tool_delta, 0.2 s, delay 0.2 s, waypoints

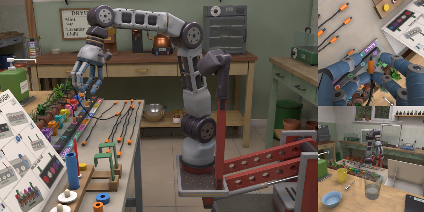R -262 269 1068, -25 93 -27, -55 -37 -75, 30, tips 18 -23 147, 18 23 147, -18 9 145, -18 -9 144. Base. Camera 1295, -1 30 95, 100 2 0

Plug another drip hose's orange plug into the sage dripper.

R421509566505466446501t500500500i500500500m500486494r500513494 B500500500
